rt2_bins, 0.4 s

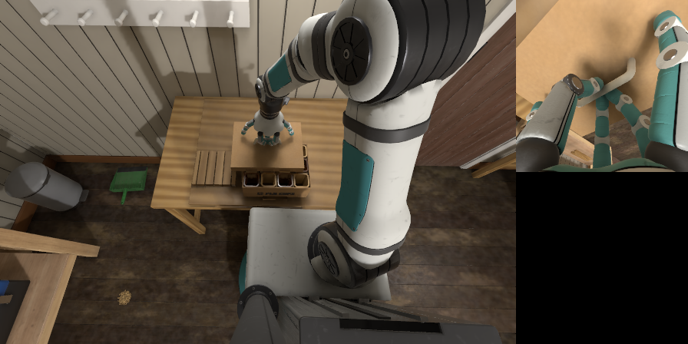R 462 172 204, 0 0 -100, -100 -2 0, 6, tips 0 -11 146, 89 -29 145, 7 9 146, -6 9 146, -89 -29 145. Base. Camera 3 190 902, 42 2 -91, 4 -100 0

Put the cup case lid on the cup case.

0 86 100 127 128 128 128 255 128 128 128 128 128 128 128 128 128 128 128 128 128 128 128 128 128 128
